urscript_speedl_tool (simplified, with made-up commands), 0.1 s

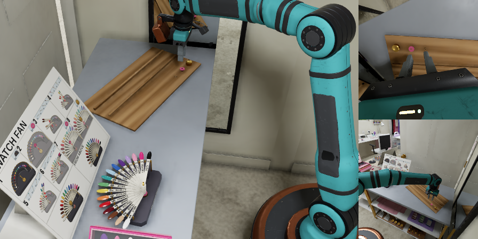R 37 873 1365, 0 100 0, -24 -1 -97, 29. Camera 1729, 2 66 75, 100 -3 0

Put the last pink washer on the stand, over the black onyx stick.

speedl(in_tool([-0.004, -0.030, 0.084, 0.00, 0.00, 0.00]), a=5)
rq_move(188)
